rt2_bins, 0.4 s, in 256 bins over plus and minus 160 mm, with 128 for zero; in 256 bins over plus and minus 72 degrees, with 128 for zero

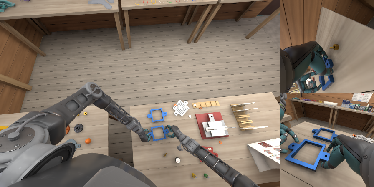R 292 -188 20, -25 36 -90, 81 58 0, 30, tips 15 16 125, 15 77 125, 6 43 74, -10 40 66. L 198 -61 18, 38 -52 -76, 81 59 0, 29, tips 15 -16 124, 15 -77 125, 6 -44 74, -10 -41 66. Base. Camera 208 24 923, 30 15 -94, 44 -90 0

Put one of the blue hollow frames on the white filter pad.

0 128 128 126 128 128 128 180 128 130 128 128 126 128 128 128 128 128 128 128 128 128 126 128 128 128 181 128 126 128 128 130 128 128 128 128 128 128 128 128 128 128
